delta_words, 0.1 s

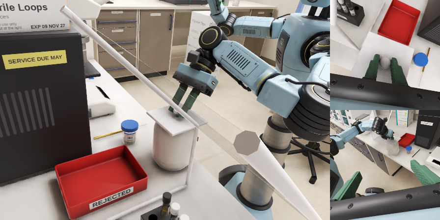R 167 96 1060, -8 45 -89, -100 0 9, 110. L 62 330 571, -42 81 -41, -69 1 72, 26. Camera 508, 4 50 86, 100 -8 0

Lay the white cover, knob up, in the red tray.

R right 0 L right 0 tipaway 0 close 26
